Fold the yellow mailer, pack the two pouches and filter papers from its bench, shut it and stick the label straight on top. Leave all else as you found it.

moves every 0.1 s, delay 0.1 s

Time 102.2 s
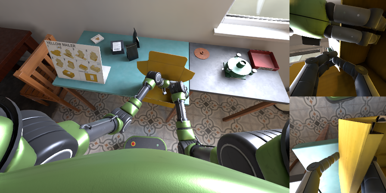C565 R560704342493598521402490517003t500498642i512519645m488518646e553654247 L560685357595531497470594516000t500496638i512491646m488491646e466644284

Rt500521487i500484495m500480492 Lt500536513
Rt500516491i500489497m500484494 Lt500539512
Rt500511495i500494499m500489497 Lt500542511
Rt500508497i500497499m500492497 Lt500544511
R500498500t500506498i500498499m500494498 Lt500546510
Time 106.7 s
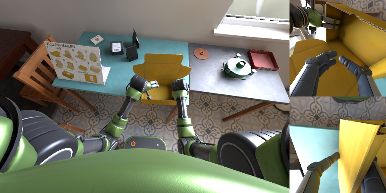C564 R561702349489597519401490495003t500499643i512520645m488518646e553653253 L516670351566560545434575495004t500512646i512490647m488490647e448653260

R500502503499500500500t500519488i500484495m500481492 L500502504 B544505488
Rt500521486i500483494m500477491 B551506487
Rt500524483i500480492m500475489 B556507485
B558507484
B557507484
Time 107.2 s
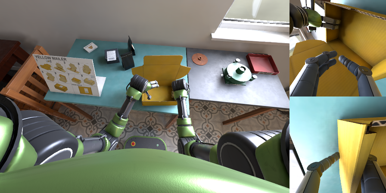C565 R562703348489598518401490495003t500499642i512519645m488518646e553653250 L516671351566561545434575494004t500512646i512490647m488490647e448653257

B555506485
B550506486
B543505488
B534504491
B524503494
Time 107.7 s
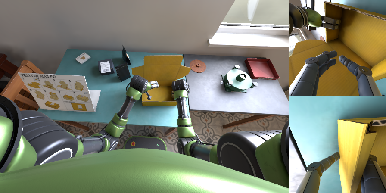C565 R562703347489598518401490495003t500499642i512519645m488518646e553653247 L516671349566561545434575494004t500512646i512490647m488490647e448653254

B512502496
hold
hold
hold
Rt500519488i500485495m500479492
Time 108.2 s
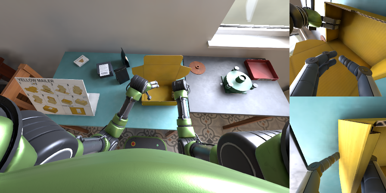C565 R561703348489598519401490495003t500499642i512519645m488518646e553653251 L516670351566561545434575495004t500512646i512490647m488490647e448653258

Rt500516490i500488496m500482493
hold
hold
R499498498
hold
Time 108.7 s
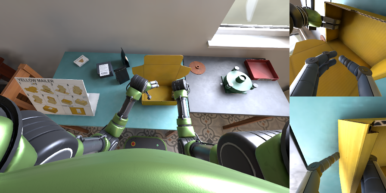C565 R561703348489598519401490495003t500499642i512520645m488518646e553653250 L516671350566561545434575494004t500512646i512490647m488490647e448653257

hold
hold
Rt500516491m500483493 L496500500500499502500i500499500m500499500
Rt500508496i500494498m500491497 L478503502503493510500t500509500i500491500m500491500
R500497499t500499500i500500501m500500501 L458506504506486519500t500517500i500483500m500483500
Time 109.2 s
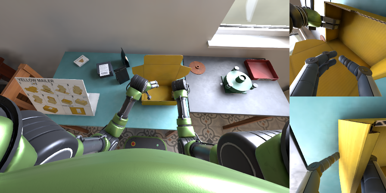C565 R561703348489598518401490495004t500498643i512520645m488518646e553653250 L514671351563562546432573494007t500513646i512489647m488488647e448653257

R499490499t500498500i500502500m500502500 L442509506508482527500t500524500i500476500m500476500
R498480498500501500500t500497500i500503500m500503500 L435509507510480530500t500527500i500472500m500472500
R496463499500502499500t500497499i500504499m500504499 L432510508511480532500t500528500i500471500m500471500
R494449499500504499500t500488501i500506500m500506500 L432511509513481533500t500529499i500471499m500471499
R494440499501504499500t500484501 L432512509514483533500t500527499i500471499m500471499
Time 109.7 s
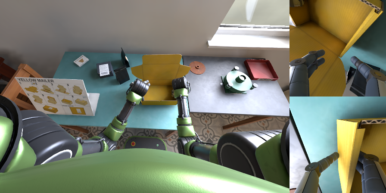C565 R560693348490598519401490497014t500493643i512524646m488523646e553653252 L488676355521572566412543481083t500551646i512451647m488451647e446654253

R497437498502505499500t500486502i500501501m500501500 L432512509515485533500t500520500i500477499m500481500
R507438497505506499500i500498501m500497501 L434513511516487533500t500514500m500486500
R517443495508508500500t500496501i500495500m500496500 L439514515515489531500m500493500
R518460495508506500500t500498501i500495500 L454518529513492526500
R512478496m500498500 L471520540510494519500
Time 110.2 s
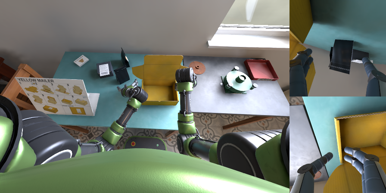C565 R564669347493596528401491505027t500478645i512523646m488522646e553653256 L461682363478555581405506470126t500573646i512428646m488428647e444654250

L486515535506497512500
L494509522
hold
hold
hold
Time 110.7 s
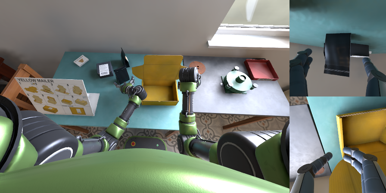C565 R565668346493596529401491506027t500478645i512521646m488521647e553653255 L458685370472550582405500468126t500573646i512428646m488428647e447653255

hold
L495508513500499499500
L490517527
L487522536500498499500
L486522536
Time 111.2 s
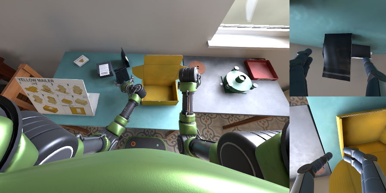C565 R565668347493596529401491506027t500478645i512521646m488521647e553653255 L456689377471550582406500467126t500573646i512428646m488428647e449653261

L488519532
L490516527
L493510517
L496505508
hold
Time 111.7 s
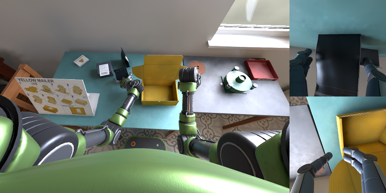C565 R565668346493596529401491506027t500478645i512521646m488521647e553653255 L452696387471550581406501466126t500573646i512428646m488428647e452651269

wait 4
L500499500
hold
L500499500
hold
hold
Lt500492500i500509501m500508500
Lt500489500i500513501m500511500
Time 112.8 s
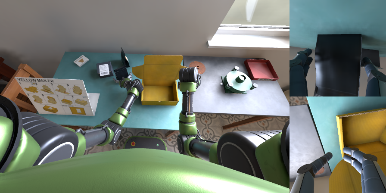C565 R565668346493596529401491506027t500478645i512521646m488521647e553653255 L452696387471550581406501466126t500572646i512429647m488429647e452651270

Lt500489499i500512500m500510499
Lt500490499i500510499m500510499
Lt500489499i500510499m500510499
Lt500488500i500511500m500512500
Lt500488500i500511500m500512500
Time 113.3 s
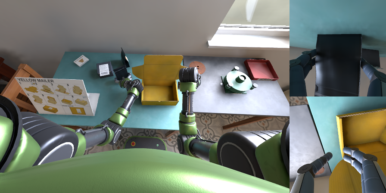C565 R565668346493596529401491506027t500478645i512521646m488521647e553653255 L452696387471550581406501466088t500553645i512448646m488448646e452651270

Lt500495501i500504501m500503501
Lt500492500i500507500m500506500
Lt500490500i500509500m500508500
hold
Lt500490500i500509500m500508500
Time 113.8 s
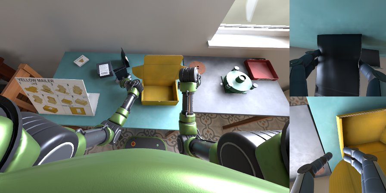C565 R565668346493596529401491506027t500478645i512521646m488521647e553653255 L452696387471550581406501466072t500544645i512455647m488455647e452651270

Li500508500m500507500
hold
Lt500496500
Lt500497500
L500496499t500498500i500503500m500502500
L500482499t500499500
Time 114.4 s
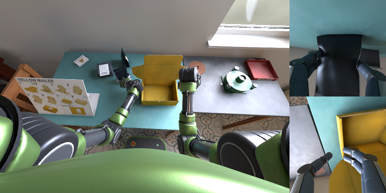C565 R565668346493596529401491506027t500478645i512521646m488521647e553653255 L452696387471550581406501466065t500541646i512459647m488459647e452651270

L500466499
L500452499i500502500
L500450499m500501500
L500462499
Lt500499500
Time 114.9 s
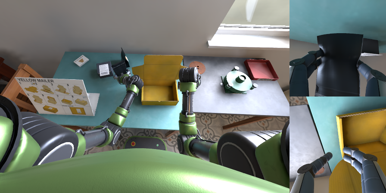C565 R565668346493596529401491506027t500478645i512521646m488521647e553653255 L452680387471551581406501466067t500542646i512458647m488458647e451651268

hold
hold
hold
L497490478501495490500
L495481457501491480500
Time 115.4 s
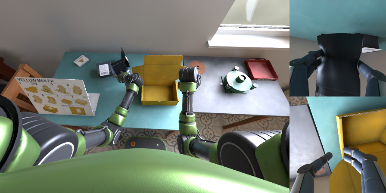C565 R565668346493596529401491506027t500478645i512521646m488521647e553653254 L452677384471552581407505464068t500543646i512458647m488458647e451651267

L494474440501488472500
L494471434501488470500
L495472435500491469500
L498473438499493469500
L505476444498495469500
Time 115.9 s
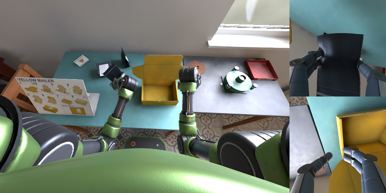C565 R565668347493596529401491506027t500478645i512521646m488521647e553653255 L450668362482560578421538453068t500543646i512459647m488458647e444654250

L513479450498496469500
L522483458500497468500
L531486466502498467500
L540490475502498465500
L549494482501497464500
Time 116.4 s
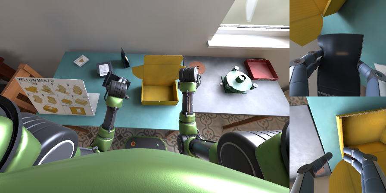C565 R565668347493596529401491506027t500478645i512521646m488521647e553653255 L462661345510562578451571450068t500543646i512459647m488458647e439653239

L557497490497496463500
L564500496493495463500
L569501500488495464500
L571502502484495465500
L572502502480495468500
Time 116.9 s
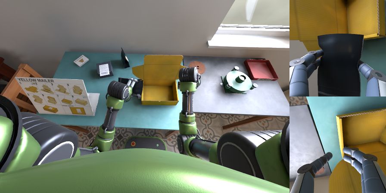C565 R565668347493596529401491506027t500478645i512521646m488521647e553653255 L489661344534560572494578438068t500543646i512459647m488458647e441653242

L572502503476496470500
L572501503472497473500
L571502504469498476500
L570505506468500482500
L567510509470503487500
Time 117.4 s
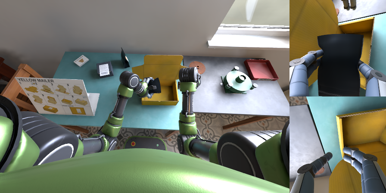C565 R565668347493596529401491506027t500478645i512521646m488521647e553653255 L515663345552569551518550415068t500543646i512459647m488458647e449653261

L561520515475505492500
L554530519481506496500
L542541519488505498500
L531550515493503499500
L518557509
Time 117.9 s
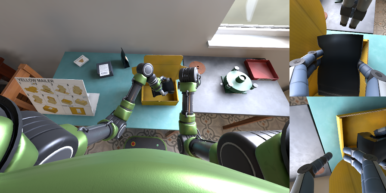C565 R565668346493596529401491506027t500478645i512521646m488521647e553653255 L536675350559575529515525404068t500543646i512459647m488458647e459648277

R499499499 L508560504
L502557501
L500551499
L499541499
L499531499
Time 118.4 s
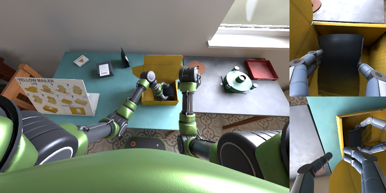C565 R565668346493596529401491506027t500478645i512521646m488521647e553653255 L538699352559576528514524404068t500543646i512459647m488458647e460647278

L499519499
hold
hold
hold
hold
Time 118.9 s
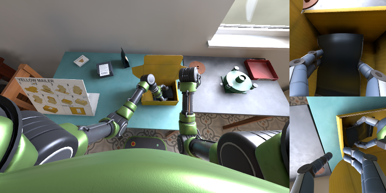C565 R565668347493596529401491506027t500478645i512521646m488521647e553653255 L538702352560575528514524404067t500543646i512458647m488458647e460647279

Li500502500m500501500
Lt500504501i500496501m500495501
Lt500515501i500485501m500485501
Lt500522500i500479500m500479500
Lt500523499i500481499m500482499
Lt500523497
Lt500520496i500495499
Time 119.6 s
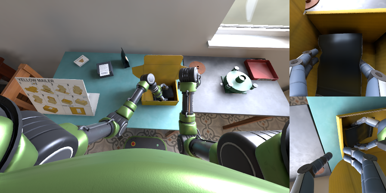C565 R565668347493596529401491506027t500478645i512521646m488521647e553653255 L538701352560575528515524404101t500556647i512438648m488438647e460647279

Lt500517495
Lt500513496
hold
Lt500505499
Lt500501500
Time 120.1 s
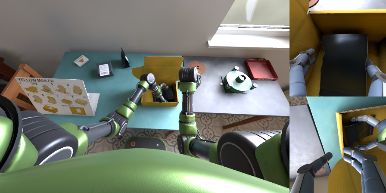C565 R565668347493596529401491506027t500478645i512521646m488521647e553653255 L538701352560576527515522404122t500575643i512435647m488436647e460647279

Lt500499501
Lt500496501
Lt500495502
R498498498506505502500t500491500i500508500m500508500 L499492499t500493502
R495497497515513505500t500483500i500517500m500517500 L499470499t500492503
R491495495524520508500t500476500i500524500m500524500 L499448499t500492502
R489494494530524510500t500473500i500528500m500528500 L499433498t500496501
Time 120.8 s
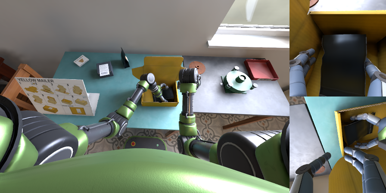C565 R563667346493591541402486515054t500464646i512535647m488535647e553653249 L538695352559576527515523404114t500567646i512435647m488436647e460647278

R488493493532526512500t500472500i500529500m500529500 L495430496500500499500t500499500
R488494494532526514500t500472500i500528500m500526500 L490432494
R488494495532526515500i500520500m500518500 L482435491500498497500
R488495495532525516500t500488499m500512499 L475439487501495495500
R488495495531525517500t500496499 L467442483503492492500
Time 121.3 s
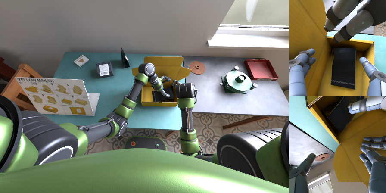C565 R559665346500566575415460535123t500429646i512570647m488568647e555653229 L535670350560575528516523404113t500566646i512435647m488436647e458648278

R488494495531525520500i500501500 L461445479504490489500
R488494495530525521500 L458446480505489488500
R488494495529525522500 L458448484505489487500
R488494496529524523500 L460449492505490488500
R488495497528524525500 L463450501504491488500
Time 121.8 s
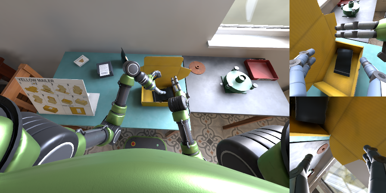C565 R555662345516532593444425536126t500427645i512572647m488572647e562650219 L519647344566563541533525409113t500566646i512435647m488436647e450652267

R488495497527523527500 L467450511504491489500
R488494497527523528500 L469450520503491490500
R487494498526522528500 L472450529503492491500
R487493498524522530500 L475451537503492493500
R487493498523521531500 L477452543503492494500
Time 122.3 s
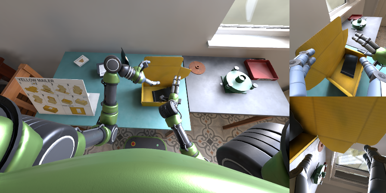C565 R550659344540507591485402514126t500427645i512572647m488572647e566650221 L506627351568551552548523415113t500566646i512435647m488436647e448650275

R488493498523521532500 L479453546503492496500
R488493498522521533500 L482457547503493498500
R488492497521521534500 L487464546503494500500
R488491497519520535500 L493474545503495502500
R488491497519519536500 L499484543502496504500
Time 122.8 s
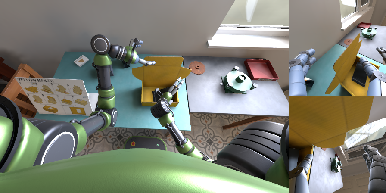C565 R546656343564504577529406480126t500427645i512572647m488572647e564652228 L499610370565547560556524421113t500566646i512435647m488436647e448642294

R488491498518519537500 L506495542501498505500
R488491498516518538500 L513506540500499507500
R489490498515518539500 L520518539498501508500
R489490498514517540500 L527528537497503510500
R490490498513517540500 L532537536495506511500
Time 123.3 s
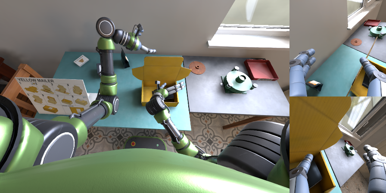C565 R542653342575525561562440449126t500427645i512572647m488572647e560653233 L503611387560552561555529422113t500566646i512435647m488436647e452634305

R490490498511516541500 L536543535495508513500
R490490498510515541500 L538547535495509514500
R491490498509515542500 L539549534497508513500
R492492497507512535500 L533541527498506510500
R495494498504508522500 L521526516499504507500
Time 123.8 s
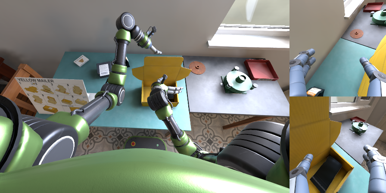C565 R537650342564557552569489428126t500427645i512572647m488572647e558653236 L518629402556566551541532415113t500566646i512435647m488436647e461624314

hold
R499498498501501503500
hold
hold
hold
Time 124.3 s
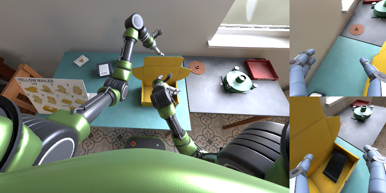C565 R536649341557564551566500425126t500427645i512572647m488572647e558653236 L521634405554568549537533413113t500566646i512435647m488436647e463622316

R500495500e499495501 L500495499e500495500
R500487499e499487501 L500487499e500487500
R499477499e498479502 L499476499e500478500
R499469499e498474503 L499469498e500473501
R499466499e497473504 L499466498e500470502
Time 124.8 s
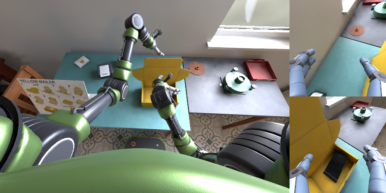C565 R536649341557564551566500425126t500427645i512572647m488572647e558653236 L521633405554568549537533413113t500566646i512435647m488436647e463622316

R500468499e498473503 L500468499e500471502
R500471499e499473502 L500471499e500472501
R500476499e500473499 L500476499e500474500
R500484499e501477498 L500483499e499479498
hold
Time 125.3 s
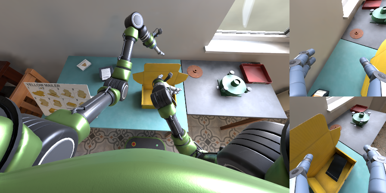C565 R536648341557564551566500425126t500427645i512572647m488572647e557653236 L521633405554568549537533413113t500566646i512435647m488436647e463622316

hold
hold
hold
B500501500
B501506499
B503514498
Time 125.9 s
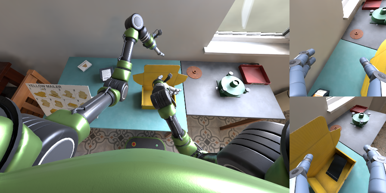C565 R536649341557564551566500425126t500427645i512572647m488572647e557653236 L521634405554568549537533413113t500566646i512435647m488436647e462623316

B505523497
R495499500 L495500500 B507532497
L494500500500500499500 B509540496
B510547495
L498499499 B511553494
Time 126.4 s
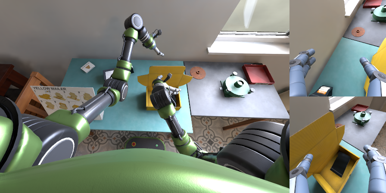C565 R536649342557564551566500425126t500427645i512572647m488572647e554653237 L520634405554568549538533413113t500566646i512435647m488436647e459623317

B513559493
B514563493
B514567493
B515569492
B516570492
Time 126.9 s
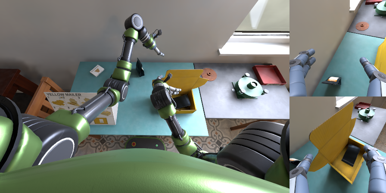C565 R536649341557564551566500425126t500427645i512572647m488572647e553653237 L521634405554568549538533413113t500566646i512435647m488436647e458623317

B516570492
B515569492
B514567492
B513564493
B513559494
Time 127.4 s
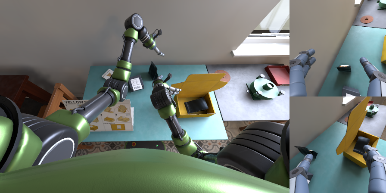C565 R536649341557564551566500425126t500427645i512572647m488572647e555653236 L521634405554568549538533413113t500566646i512435647m488436647e460623316

B512553494
B510547495
B508540495
B507532496
B505524497
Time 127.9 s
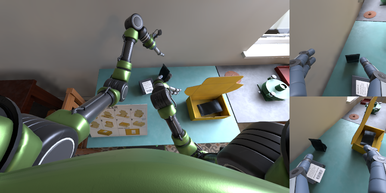C565 R537649341558564551566500425126t500427645i512572647m488572647e558653235 L522634405554568549538533413113t500566646i512435647m488436647e462623316

B503515499
hold
hold
hold
hold
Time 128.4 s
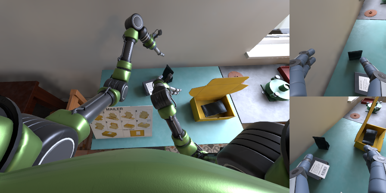C565 R536649341557564551566500425126t500427645i512572647m488572647e558653236 L521634405554568549537533413113t500566646i512435647m488436647e462623316

hold
hold
R498515515501501499500
R499532531
R500545545501502498500
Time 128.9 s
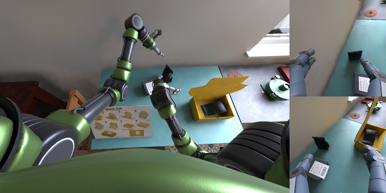C565 R536653345558564550565500424126t500427645i512572647m488572647e557653237 L521634405554568550538533413113t500566646i512435647m488436647e463623316

R500550550
R500551550501501499500
R499551550
R499550550
R499550550
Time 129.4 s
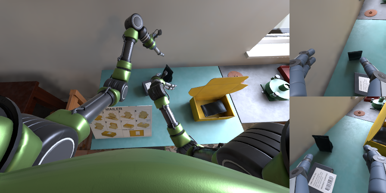C565 R536674366560562550564499423126t500427645i512572647m488572647e551653247 L521634405554568550538533413113t500566646i512435647m488436647e462623315

R500550550
R499551551500498501500
R500551551499498502500
R499548548
R500534534
